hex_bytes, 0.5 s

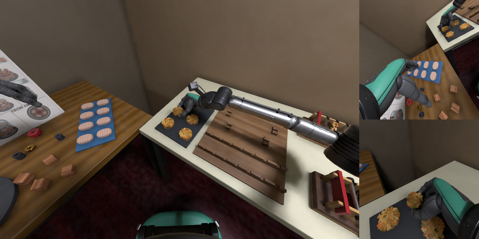R 6 394 417, -59 80 -3, -7 -1 100, 32, tips 15 14 124, 15 79 125, 6 43 67, -10 41 60, -21 39 55. L -403 204 191, 1 100 0, -41 0 -91, 96, tips 15 12 123, 21 -106 124, 4 -106 125, -13 -107 122, -28 -104 102. Base. Camera 424, 0 74 67, 100 0 0

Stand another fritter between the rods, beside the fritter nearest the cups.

6976CE4497846028DDD2A80080080080080080080080D8028008008007FC80E7F2800800800800800800000800800800800800800800800800800800800800800800800800800
